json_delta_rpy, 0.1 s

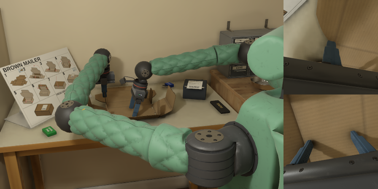R 798 165 17, 7 27 -96, 97 -26 0, 94. L 987 245 46, 8 -2 -100, -25 -97 0, 0. Camera -534 713 698, 84 -38 -38, -42 -91 -2

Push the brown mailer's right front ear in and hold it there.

{"right": {"position": {"x": 0.1, "y": -0.2, "z": 0.0}}, "left": {"position": {"x": -0.5, "y": -0.1, "z": -0.1}, "grip": 0.01}}
